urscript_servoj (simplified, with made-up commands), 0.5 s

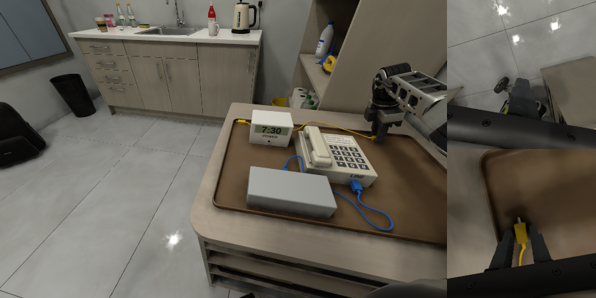R joints 74 61 -65 35 -122 90 -90, 422 -681 21, -15 -28 -95, -88 47 0, 26. L joints 111 68 -96 101 -80 102 65, 417 355 154, 0 0 -100, 53 -85 0, 0. Torso joints 285. Base. Camera 120 -25 386, 72 -22 -66, -30 -95 0
right: servoj([1.2971, 1.0645, -1.1352, 0.6141, -2.1241, 1.5781, -1.5681])
right: rq_move(196)
left: servoj([1.9294, 1.1953, -1.6711, 1.7641, -1.3993, 1.7734, 1.1397])
left: rq_move(255)
set_torso([0.285])
set_base([0.000, 0.000, 0.0000])

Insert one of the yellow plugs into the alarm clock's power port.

right: servoj([1.3243, 1.0664, -1.1379, 0.6149, -2.1338, 1.6001, -1.5767])
right: rq_move(255)
left: rq_move(254)
set_base([0.000, 0.000, 0.0001])
